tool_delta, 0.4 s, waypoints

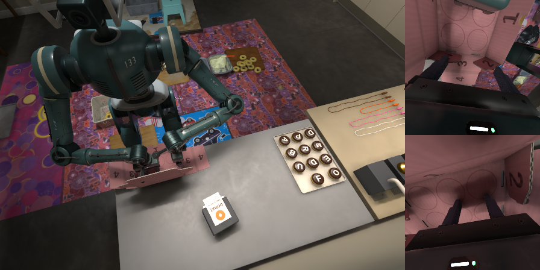R -273 932 310, 0 100 0, -96 0 -26, 53. L -137 860 368, -4 99 16, -24 -17 96, 105. Base. Camera 946, -2 88 48, 100 2 0

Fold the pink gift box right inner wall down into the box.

R499500513500499498501 L499504516509500500490 B500500500
